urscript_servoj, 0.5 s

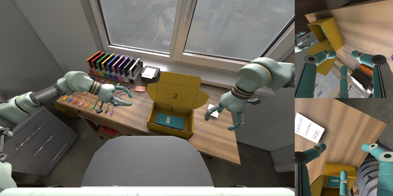R joints 118 68 -123 125 -109 96 54, 355 -335 98, -10 4 -99, -86 50 11, 93, tips 0 -55 147, 47 27 147, -47 27 147. L joints 62 54 -67 113 -91 62 123, 454 102 103, 5 -78 -62, -4 62 -79, 42, tips 0 29 146, 25 -15 147, -25 -14 147. Torso joints 243. Base. Head 0 49. Camera 102 -1 536, 65 0 -76, 0 -100 0
servoj([2.0580, 1.1854, -2.1537, 2.1816, -1.8948, 1.6697, 0.9351]) # right
rq_move(88) # right
set_thumb([0.000, -0.055, 0.147]) # right
set_index([0.047, 0.027, 0.147]) # right
set_middle([-0.047, 0.027, 0.147]) # right
servoj([1.0850, 0.9451, -1.1653, 1.9701, -1.5812, 1.0822, 2.1405]) # left
rq_move(180) # left
set_thumb([0.000, 0.029, 0.146]) # left
set_index([0.025, -0.015, 0.147]) # left
set_middle([-0.025, -0.014, 0.147]) # left
set_torso([0.243])
set_base([0.000, 0.000, 0.0000])
set_head([-0.0003, 0.8541])

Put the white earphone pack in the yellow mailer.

servoj([1.9220, 1.1105, -2.1355, 1.8284, -1.9260, 1.5340, 0.8231]) # right
rq_move(87) # right
set_index([0.048, 0.028, 0.147]) # right
set_middle([-0.048, 0.027, 0.147]) # right
